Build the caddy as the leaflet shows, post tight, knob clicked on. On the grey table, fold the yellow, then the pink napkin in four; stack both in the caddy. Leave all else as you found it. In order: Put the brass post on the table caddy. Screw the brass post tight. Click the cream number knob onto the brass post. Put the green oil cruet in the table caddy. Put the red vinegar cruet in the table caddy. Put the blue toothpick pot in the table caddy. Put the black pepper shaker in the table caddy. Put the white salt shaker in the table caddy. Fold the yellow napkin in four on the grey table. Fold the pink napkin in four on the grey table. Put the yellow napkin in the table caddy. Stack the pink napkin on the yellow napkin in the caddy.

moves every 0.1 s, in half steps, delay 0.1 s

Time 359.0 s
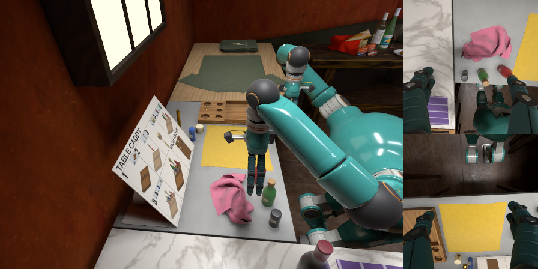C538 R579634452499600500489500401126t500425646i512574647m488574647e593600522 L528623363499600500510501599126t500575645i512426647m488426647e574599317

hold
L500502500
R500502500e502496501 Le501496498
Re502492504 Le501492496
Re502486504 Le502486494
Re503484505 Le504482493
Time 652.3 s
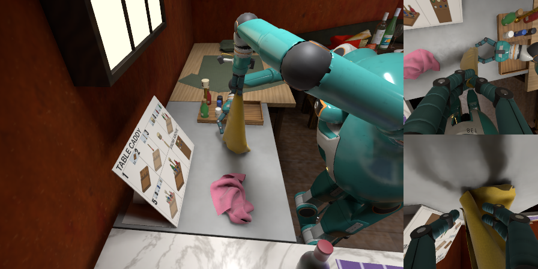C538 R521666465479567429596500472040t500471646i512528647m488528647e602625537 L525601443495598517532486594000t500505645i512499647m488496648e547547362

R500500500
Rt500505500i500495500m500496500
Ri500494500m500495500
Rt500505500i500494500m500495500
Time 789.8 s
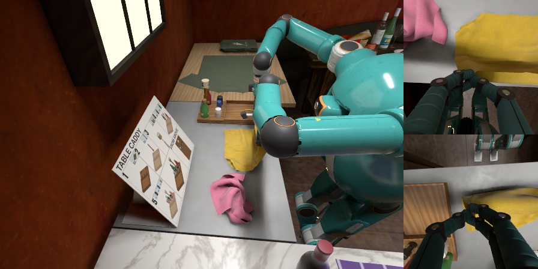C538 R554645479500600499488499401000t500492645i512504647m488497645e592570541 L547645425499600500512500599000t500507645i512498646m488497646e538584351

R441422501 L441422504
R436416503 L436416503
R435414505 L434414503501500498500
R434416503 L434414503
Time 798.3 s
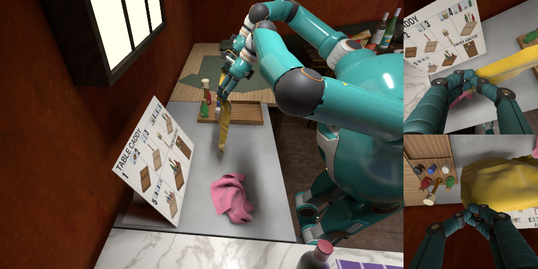C538 R518596483451587506488500401000t500493645i512504647m488497645e594555537 L511598430451587506547521586000t500507645i512499645m488497646e543557353

hold
hold
hold
hold
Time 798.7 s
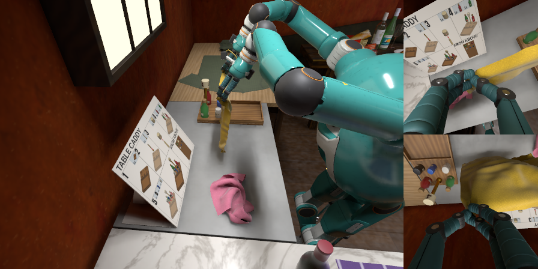C538 R518596483451587506488500401000t500493645i512504647m488497645e594555537 L511598430451587506547521586000t500507645i512499645m488497646e543557353

hold
hold
hold
hold
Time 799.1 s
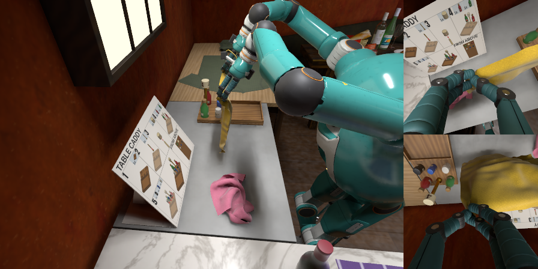C538 R518596483451587506488500401000t500493645i512504647m488497645e594555537 L511598430451587506547521586000t500507645i512499645m488497646e543557353

hold
hold
hold
hold
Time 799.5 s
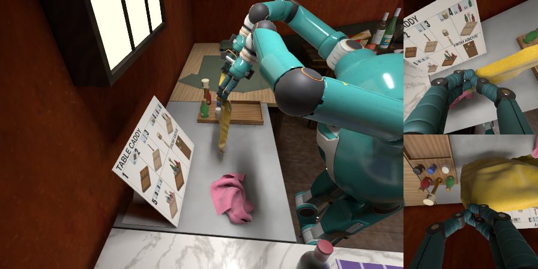C538 R518596483451587506488500401000t500493645i512504647m488497645e594555537 L511598430451587506547521586000t500507645i512499645m488497646e543557353

hold
R500500500500500503500 L500500500497504503500
R498500499502500504500 L499500502495510506500
R498498499502500507500 L497502503491516508500
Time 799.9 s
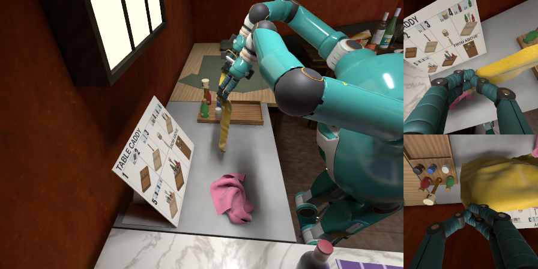C538 R518595483449586506488500401000t500493645i512504647m488497645e594555537 L511598430449586506549523584000t500507645i512499645m488497646e543557353

R498498496501500508500 L497502503486520509500
R497498497502500510500 L497502503487522512500
R497498497502500510500 L497502503488522511500
R498500499502500507500 L499502502491518508500
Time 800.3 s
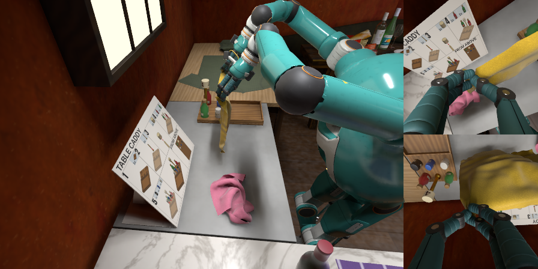C538 R517595482445583507488500401000t500493645i512504647m488497645e594555538 L510599430445583506557533575000t500507645i512499645m488497646e543556353

R498500499500500506500 L499500502492512506500
hold
L500502500499504502500
L500502500500502500500
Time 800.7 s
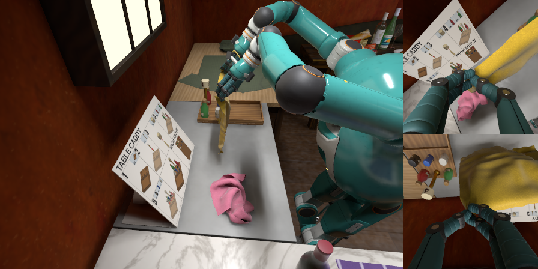C538 R517595482441581507488500401000t500493645i512504647m488497645e595555538 L510599431441581506562540568000t500507645i512499645m488497646e543556353

hold
hold
hold
hold
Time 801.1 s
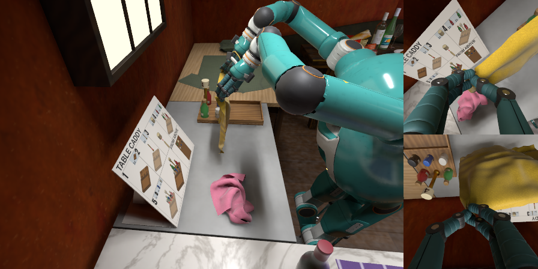C538 R517595482441581507488500401000t500493645i512504647m488497645e595555538 L510599431442581507563540567000t500507645i512499645m488497646e543556353

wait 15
R505518504e504500501 L503502503
R508540507e511506509 L509504508
R513554509 L514508512
R521564510500500497500 L519516511
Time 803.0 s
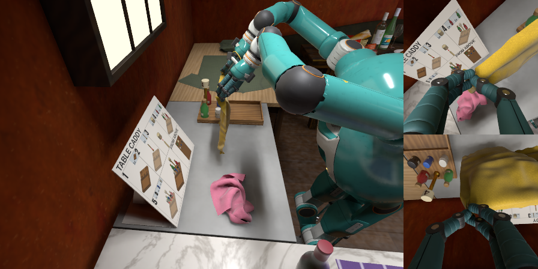C538 R517599483441581507488500401000t500493645i512504647m488497645e596556539 L511599431441581507563540567000t500507645i512499645m488497646e543556353

R536568505498500496500 L536532505500500497500e499502507
R552572498498502493500 L552552498499498492500
R563574494499500489500 L562566493501496487500
R568576492499500486500 L566576491502492486500
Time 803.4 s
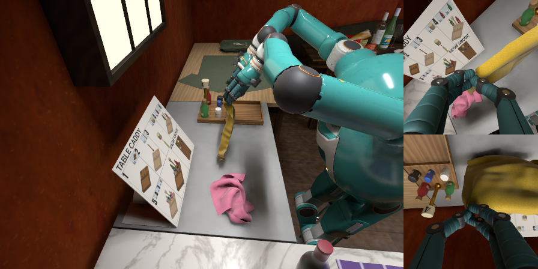C538 R525614484444582507488500401000t500493645i512504647m488497645e599560542 L518606433444582507563538567000t500507645i512499645m488497646e542557355

R565574493499500480500 L567582490503486481500
R562568493497500476500 L563584488505480476500
R562568490497500473500 L561586487505478473500
R562568490497500473500e490512496 L561586487506478471500
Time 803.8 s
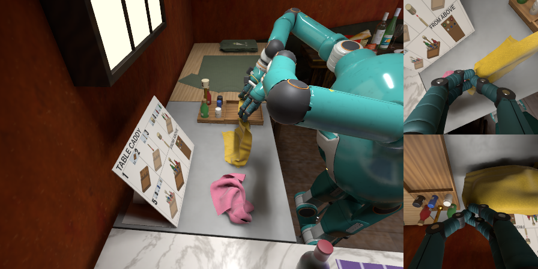C538 R539630482455589505488500401000t500493645i512504647m488497645e600564544 L533624430455589504561527574000t500507645i512499645m488497646e540566357

R560566491497500473500 L559584490505478473500
R556560493497500476500 L556578490505478476500
R544548495499500480500 L545562491504482480500
R530532496499500486500 L529542494503488484500
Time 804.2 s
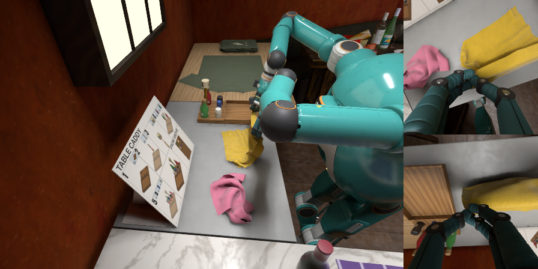C538 R553644480473596503488500401000t500493645i512504647m488497645e598568544 L546642428473596502552513585000t500507645i512498646m488497646e538579357

R515516497 L515522497
R507506498500500497500
L500500500500500500500
hold
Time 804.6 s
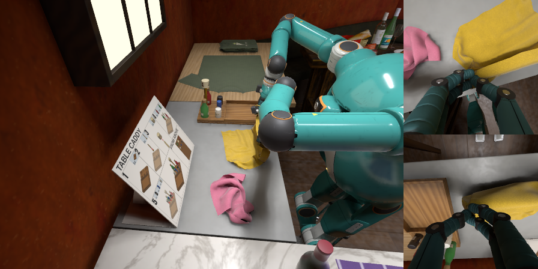C538 R557649479479598503488500401000t500493645i512504647m488497645e597570544 L550648427479598502548508587000t500507645i512498646m488497646e538583356

R497500500
hold
hold
L498500499
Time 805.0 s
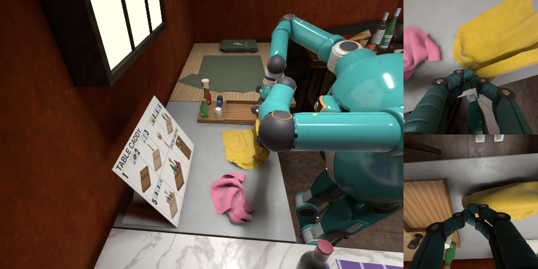C538 R557649479480598503488500401000t500493645i512504647m488497645e596570544 L550648427479598502548508588000t500507645i512498646m488497646e538583356

hold
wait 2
R503478500498500499500 L503478500500498497500
R503452500498500496500 L503454500501496496500
R506424500500500494500 L504426498501492493500
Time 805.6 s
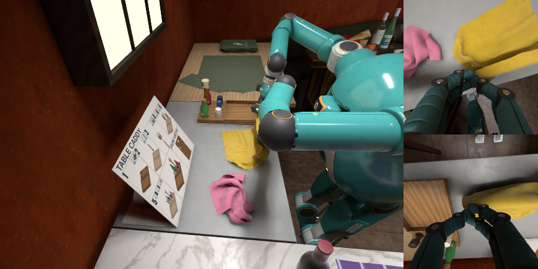C538 R557645479480598502488500401000t500493645i512504647m488497645e597569544 L550645427481598502547507588000t500507645i512498646m488497646e538582356

R507404501499500492500 L507406498499490492500
R507392501499500489500 L508394499501490490500
R508390499499498489500 L508392499499490489500
R514392499499498489500e515458492 L513396498499492489500
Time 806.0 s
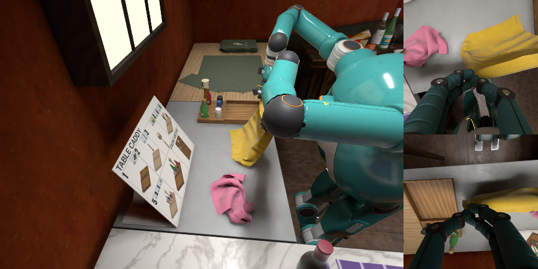C538 R559624479486599502488500401000t500493645i512504647m488497645e602561544 L552625427487599502541504591000t500507645i512498646m488497646e539572355

R520398499498500487500 L521402497499492489500
R530408496498500487500 L531412498499492489500
R537422497499500486500 L538426496498492487500
R534436498501500490500 L535438496499494489500
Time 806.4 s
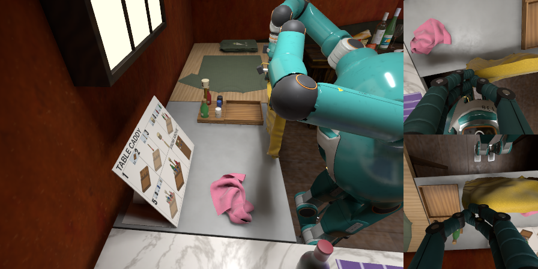C538 R564603478495600500488499401000t500493645i512504647m488497645e606553542 L558604426495600501535501594000t500507645i512498646m488497646e542561355

R528452498499500492500 L527454497499494492500
R514474499500500494500 L514476499
R504492501
hold
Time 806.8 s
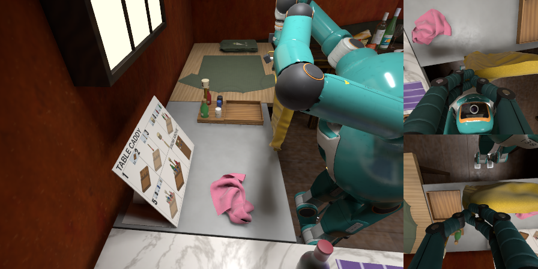C538 R569594478500600500488500401000t500493645i512504647m488497645e607550542 L563596426500600501532500595000t500507645i512498646m488497646e543555356

hold
hold
L501500498
hold
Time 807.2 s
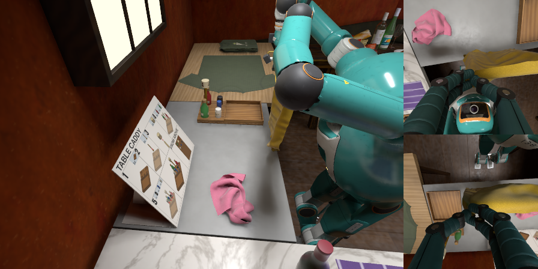C538 R569595478500600500488500401000t500493645i512504647m488497645e607550542 L562596426500600500532500595000t500507645i512498646m488497646e543555356

hold
hold
hold
hold
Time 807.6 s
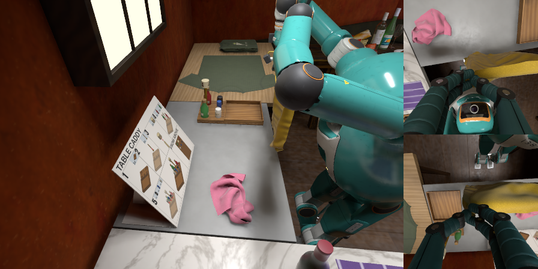C538 R569595478500600500488500401000t500493645i512504647m488497645e607550541 L563596425500600500532500595000t500507645i512498646m488497646e543555356

hold
hold
hold
hold
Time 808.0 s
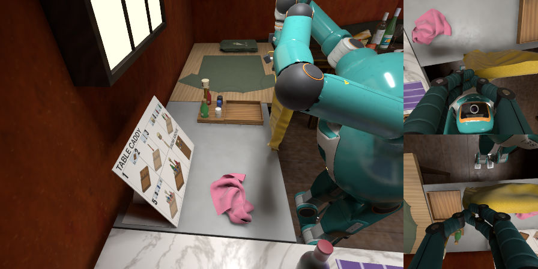C538 R569595478500600500488500401000t500493645i512504647m488497645e607550541 L563596425500600500532500595000t500507645i512498646m488497646e543555356

hold
hold
hold
hold
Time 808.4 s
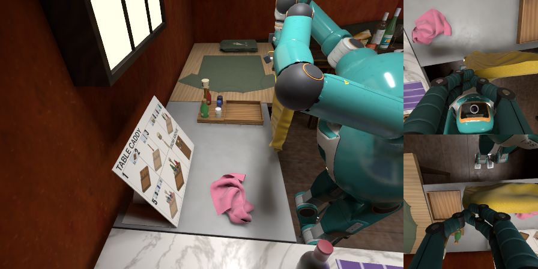C538 R569595478500600500488500401000t500493645i512504647m488497645e607550541 L563596425500600500532500595000t500507645i512498646m488497646e543555356

hold
hold
R494518500 L494518500
R486536501 L486536501
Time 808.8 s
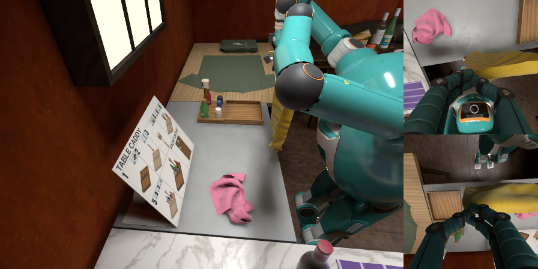C538 R569595478500600500488500401000t500493645i512504647m488497645e607550541 L562597425500600501532500595000t500507645i512498646m488497646e543555356

R472548502 L475546502
R461552503e483512498 L462550504
R451558505 L451556505e488534495
R442562506 L442560506e490534494
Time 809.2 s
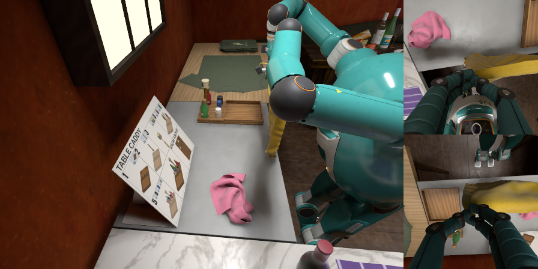C538 R563606479501600500488500401000t500493645i512504647m488497645e604553541 L556607426500600500532500595000t500507645i512498646m488497646e541562355

R438564507 L438560507500500500500
R437568506 L437566506
R437572506 L437568506500498500500
R437574506 L437572509502496501500
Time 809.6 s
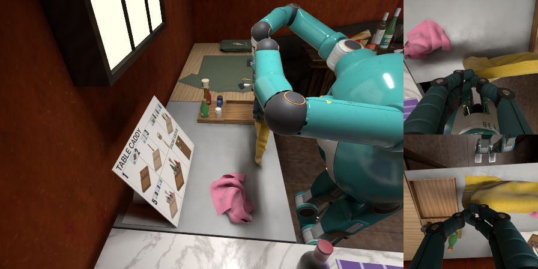C538 R549620480501600500488500401000t500493645i512504647m488497645e596559540 L543621427501600500532500595000t500507645i512498646m488497646e539570354

R437574506 L437574509
R437576506e460530482 L437574506502496501500
R437576506 L437574506
R437574506 L438574507502496501500
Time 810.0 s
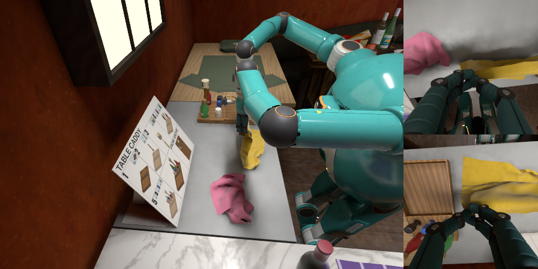C538 R535637482501600500488500401000t500493645i512504647m488497645e586566536 L529637429501600500530500596000t500507645i512498646m488497646e538579355

R437576506 L437574509
R437576506 L437574509499496502500
R437576506499502502500 L435574507499496502500
R438572507 L437570506502496501500
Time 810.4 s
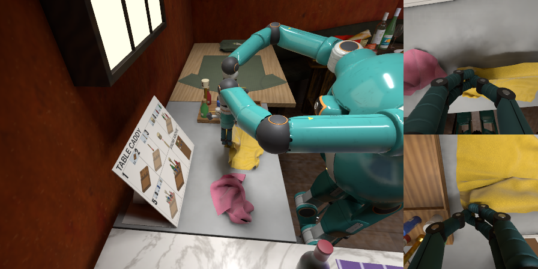C538 R521653483501600500488500401000t500493645i512504647m488497645e577575531 L515653431501600499527501596000t500507645i512498646m488497646e538588360

R442562506 L442562506502494501500
R448550505e471528467 L449550506502494501500
R451542505 L452542506500492503500
R451538505 L451538505500492503500
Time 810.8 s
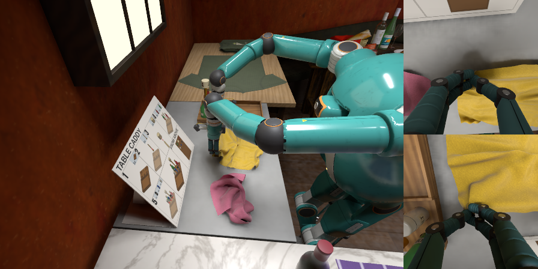C538 R509666485501600500488500401000t500493645i512504647m488497645e570584524 L503666432501600500523500597000t500507645i512498646m488497646e540596368

R455536503 L455534506502492501500
R463528503 L464528505502492501500
R479516503 L479516503
hold
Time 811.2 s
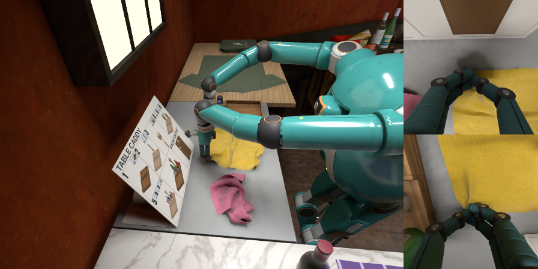C538 R500673486501600500488500401000t500493645i512504647m488497645e565591516 L494673433501600500518500598000t500507645i512498646m488497646e542600378

hold
hold
R500500500
hold
hold
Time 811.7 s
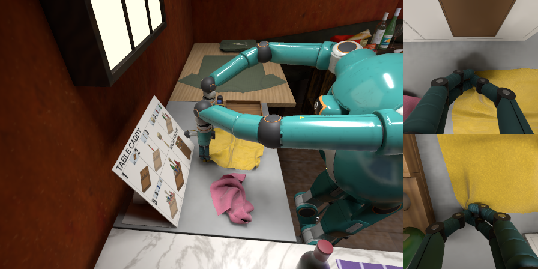C538 R500673486500600500488500401000t500493645i512504647m488497645e564591516 L494673433500600500518500598000t500507645i512498646m488497646e543600379

Rt500509495i500492495m500498497 Lt500492495i500503497m500505497
Rt500495499i500507499m500513501 Lt500506499i500490500m500491500
Rt500484500i500519499m500520501 Lt500517501i500480501m500480501
Rt500481501i500521500m500524502 Lt500520502i500479501m500479501
Rm500518501 Lm500485501
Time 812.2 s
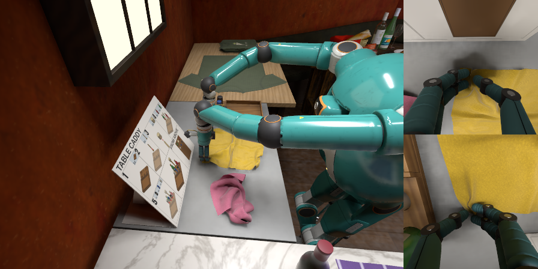C538 R500673486500600500488500401012t500484644i512514646m488511646e564591516 L494673433500600500518500598015t500517645i512485646m488485646e543600378

Rt500494501i500507501 Lt500506500i500493500
Ri500502500 Lm500498500
hold
hold
hold
